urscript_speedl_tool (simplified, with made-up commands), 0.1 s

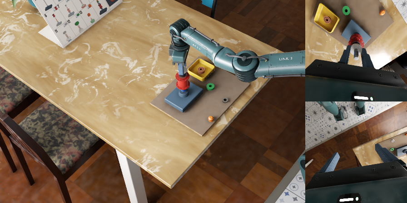R 507 1209 1312, 0 100 0, -79 0 -61, 110. L -12 1380 1271, 0 100 0, -25 0 -97, 32. Camera 1573, -7 78 63, 100 9 0

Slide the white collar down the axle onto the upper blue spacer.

right: speedl(in_tool([0.000, 0.000, 0.000, 0.00, 0.00, 0.00]), a=5)
right: rq_move(0)
left: speedl(in_tool([0.000, 0.000, 0.000, 0.00, 0.00, 0.00]), a=5)
left: rq_move(148)
